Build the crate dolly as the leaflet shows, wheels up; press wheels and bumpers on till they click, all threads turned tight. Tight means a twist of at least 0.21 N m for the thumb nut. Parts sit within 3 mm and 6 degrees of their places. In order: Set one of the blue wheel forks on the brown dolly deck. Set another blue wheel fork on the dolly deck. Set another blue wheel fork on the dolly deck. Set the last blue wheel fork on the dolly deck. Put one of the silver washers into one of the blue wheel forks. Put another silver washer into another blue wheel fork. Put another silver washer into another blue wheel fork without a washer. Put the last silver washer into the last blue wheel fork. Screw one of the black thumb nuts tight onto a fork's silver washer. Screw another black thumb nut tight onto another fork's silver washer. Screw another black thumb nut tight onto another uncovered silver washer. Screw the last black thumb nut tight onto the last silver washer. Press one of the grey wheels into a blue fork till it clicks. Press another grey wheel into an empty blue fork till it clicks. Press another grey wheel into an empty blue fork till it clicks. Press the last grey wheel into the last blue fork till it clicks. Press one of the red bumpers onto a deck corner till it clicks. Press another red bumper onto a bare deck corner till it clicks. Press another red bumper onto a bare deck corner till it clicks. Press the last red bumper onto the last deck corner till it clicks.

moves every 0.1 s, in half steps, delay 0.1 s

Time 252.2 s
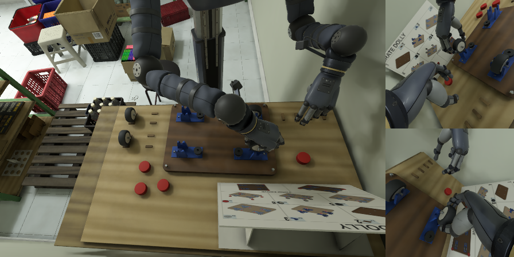C560 R538645316499600498600500491055t516511625i523582625m505581625r490543556l478542551e454608366 L576640339500600500549500587047t516484624i524423626m506422626r490460566l479461560e595628428

R500482500
R500486500
hold
hold
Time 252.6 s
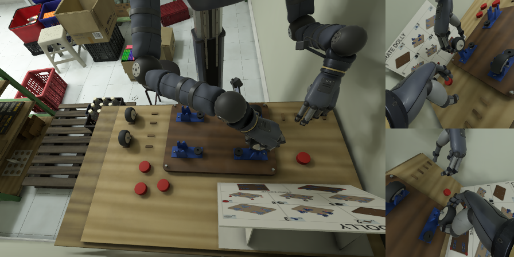C560 R538643316499600498600500491055t516511625i523582625m505581625r490543556l478542551e454607366 L576641339500600500549500587047t516484624i524423626m506422626r490460566l479461560e595628428

hold
Rt504559474m500471490
R502500500500496500500
R502502502500494500500
R500506502
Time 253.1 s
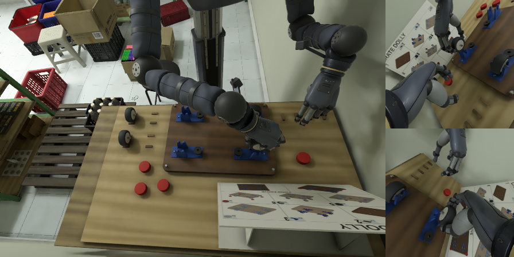C560 R539643316500600498600500493055t514512624i524581625m506582625r490543556l478542551e455607365 L576641339500600500549500587047t516484624i524423626m506422626r490460566l479461560e595628428

R500510500
R500512500
R500512500
R500512500
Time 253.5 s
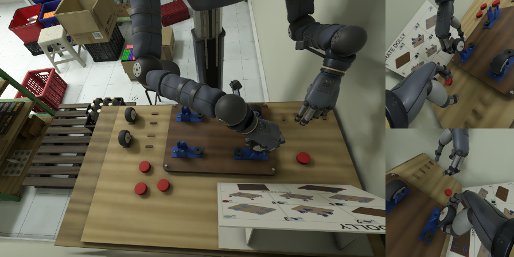C560 R539645316500600498600500493055t513511624i524581625m506582625r490543556l478542551e455608366 L576640339500600500549500587047t516484624i524423626m506422626r490460566l479461560e595628428

R500500500
hold
hold
hold
